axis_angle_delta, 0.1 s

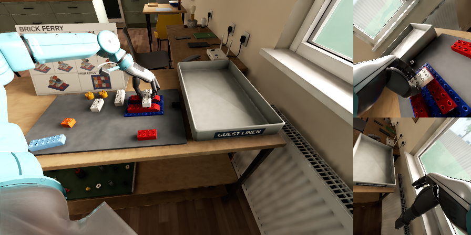R 465 -114 350, 0 0 -100, 100 0 0, 96, tips 15 -12 123, 21 106 124, 4 106 125. L 526 417 66, 0 0 -100, -62 78 0, 26, tips 15 -25 125, 22 -65 126, 4 -66 125. Base. Camera 196 46 427, 58 40 -71, 56 -83 0

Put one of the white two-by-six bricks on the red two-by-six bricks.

left position: 0.0 0.0 -0.1; rotation: -0.55 -0.39 0.74 0.4; gripper: 1.1; thumb: 0.3 -2.5 -0.7; index: -0.1 1.6 -0.6; middle: 0.0 0.8 -0.3
base: 0.0 0.0 0.0
